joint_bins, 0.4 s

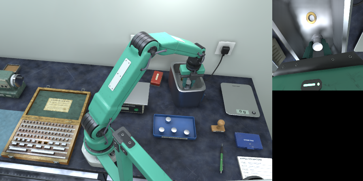R joints 2 35 88 57 -58, 520 -14 998, 0 0 -100, 83 -56 0, 29. Camera -142 -418 1805, 40 51 -76, 78 -62 0

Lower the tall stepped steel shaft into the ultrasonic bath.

128 128 128 128 128 108
